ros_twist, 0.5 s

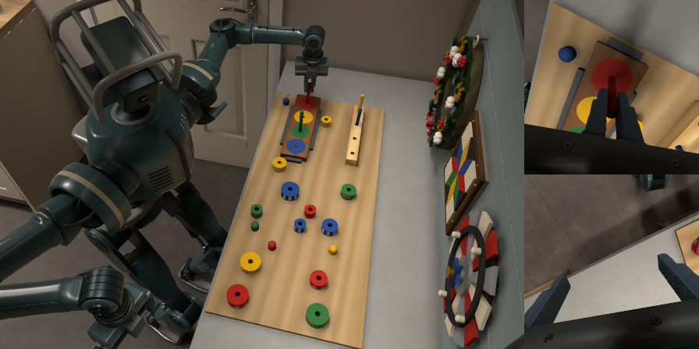R 291 -390 239, 0 0 -100, 0 100 0, 110. L 232 624 107, 0 0 -100, 89 45 0, 11. Base. Camera 660 -531 1121, -30 56 -78, 88 48 0

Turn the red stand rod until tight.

right_twist: {linear: {x: 0.000, y: 0.000, z: 0.000}, angular: {x: 0.00, y: 0.00, z: 0.00}}
right_gripper: {position: 0.110}
left_twist: {linear: {x: 0.000, y: -0.001, z: -0.001}, angular: {x: -0.01, y: 0.00, z: -2.19}}
left_gripper: {position: 0.000}
cmd_vel: {linear: {x: 0.000, y: -0.001}, angular: {z: 0.000}}
